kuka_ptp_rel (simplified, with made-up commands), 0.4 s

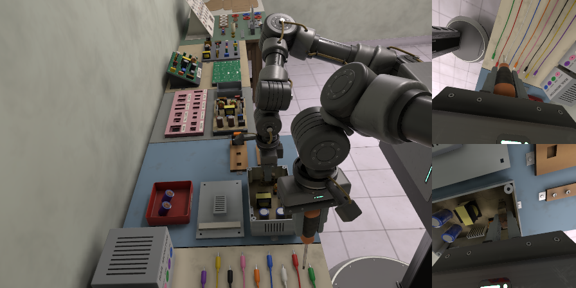R joints 110 20 -113 115 -68 10 2, 465 -146 58, 0 0 -100, 1 -100 0, 14. L joints 147 30 -121 121 -66 42 97, 420 224 272, 0 0 -100, 98 18 0, 29. Torso joints 627. Camera 527 615 782, 9 -79 -61, -99 -4 -10

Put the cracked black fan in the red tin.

R: PTP_REL {A1 1.66, A2 0.29, A3 1.03, A4 0.50, A5 -0.84, A6 1.83, A7 0.36}
R: GRIP(0.0)
L: PTP_REL {A1 0.13, A2 0.13, A3 0.09, A4 0.27, A5 0.02, A6 -0.01, A7 0.19}
L: GRIP(0.2)
